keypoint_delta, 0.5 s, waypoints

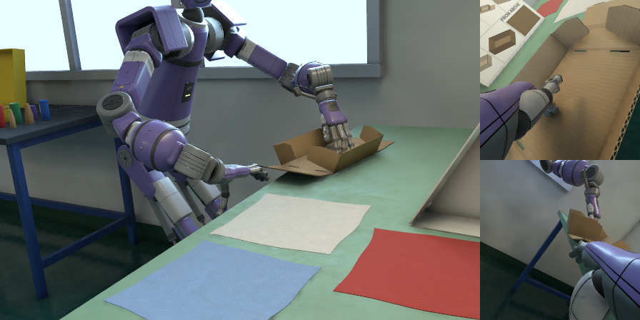R -33 466 1302, 23 94 25, 65 -34 68, 96, tips 15 -36 106, 21 130 107, 4 130 108, -13 131 104. L 249 408 1565, -2 100 7, -29 -7 95, 0, tips 55 -104 74, 19 -105 124, 4 -107 124, -15 -130 113. Base. Camera 1228, -2 27 96, 100 8 0

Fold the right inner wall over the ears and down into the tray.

R504463504497499496498504497t499500500i500500500m500500500r500500500 L501511500496498509496499509t500500500i500499500m499507505r500500500 B500500500
